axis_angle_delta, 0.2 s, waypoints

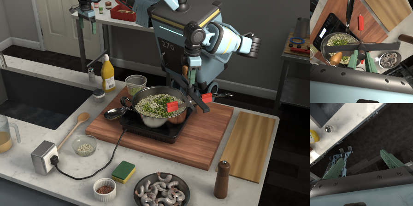R 339 -485 250, 0 0 -100, 0 -100 0, 110. L 468 426 341, 0 -1 -100, 61 80 -1, 23. Base. Camera 1527 1280 1152, -58 -59 -57, -71 70 0

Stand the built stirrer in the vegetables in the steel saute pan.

right position: 0.0 0.0 -0.1; rotation: 0.67 0.75 -0.02 0.1
left position: 1.1 -5.5 0.0; rotation: -0.93 0.35 -0.09 0.2; gripper: 0.0
base: 0.0 0.0 0.0
